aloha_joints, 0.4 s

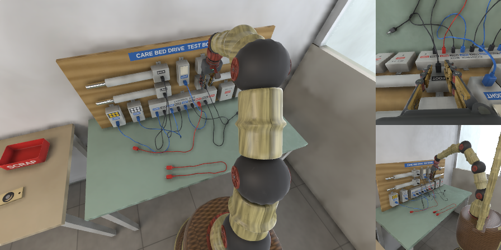R joints 16 24 13 78 5 50 -18, 735 -181 1047, 27 -1 -96, 1 100 0, 36. Torso joints 161. Base. Head -19 52. Camera 46 165 1648, 58 -20 -79, -32 -95 0
[0.278, 0.420, 0.223, 1.362, 0.090, 0.868, -0.313, 0.27, 0.161, 0.000, 0.000, 0.000, -0.331, 0.907]

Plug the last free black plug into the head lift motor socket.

[0.330, 0.351, 0.210, 1.396, 0.054, 0.919, -0.192, 0.27, 0.161, 0.000, 0.000, 0.000, -0.332, 0.907]
